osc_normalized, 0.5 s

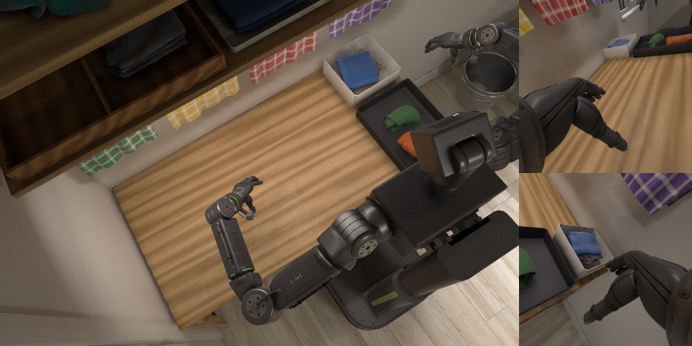R 462 -466 1027, 9 5 -99, 88 45 11, 81, tips 13 -10 103, 17 89 104, 3 90 105, -10 90 102, -24 88 86. L 382 345 986, -16 -32 -93, -74 67 -10, 81, tips 12 10 103, 18 -89 104, 3 -89 105, -11 -90 102, -23 -88 86. Base. Camera -57 449 2288, 36 -11 -93, -51 -85 -10

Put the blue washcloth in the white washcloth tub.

[-0.014, -0.001, 0.015, -0.005, -0.003, -0.002, -1.00, 0.000, 0.000, 0.000, 0.000, 0.000, 0.000, 0.000, 0.000, 0.000, 0.000, 0.000, 0.000, 0.000, 0.000, 0.000, 0.000, 0.000, 0.000, 0.000, 0.000, 0.000, -1.00, 0.000, 0.000, 0.000, 0.000, 0.000, 0.000, 0.000, 0.000, 0.000, 0.000, 0.000, 0.000, 0.000, 0.000, 0.000, 0.000, 0.000, 0.000]
